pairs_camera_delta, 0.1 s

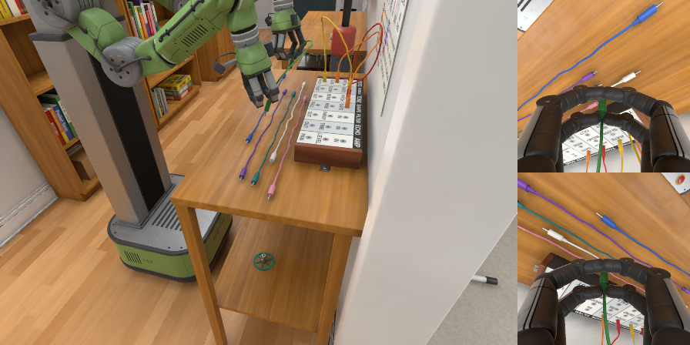R 14 -173 743, 26 73 63, -33 -55 77, 0, tips 19 -5 131, 18 4 132, -18 9 130, -18 -9 130. L 103 -373 989, 17 85 50, 78 -43 46, 0, tips 19 5 131, 18 -4 132, -18 -11 130, -18 7 130. Base. Camera 1183, -4 -79 -61

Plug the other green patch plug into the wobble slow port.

R: position x=+14 y=-4 z=+1 rotation rx=+1.0 ry=+8.0 rz=-2.2 thumb thumb_x=+0 thumb_y=+19 thumb_z=-16 index index_x=+0 index_y=-30 index_z=-27 middle middle_x=+0 middle_y=-27 middle_z=-22 ring ring_x=+0 ring_y=+27 ring_z=-22 | L: position x=+9 y=+9 z=-14 rotation rx=-2.9 ry=-2.8 rz=-5.8 thumb thumb_x=+0 thumb_y=-19 thumb_z=-16 index index_x=+0 index_y=+29 index_z=-26 middle middle_x=+0 middle_y=+27 middle_z=-21 ring ring_x=+0 ring_y=-27 ring_z=-22 | base forward=+0 left=+0 turn_left=+0.0
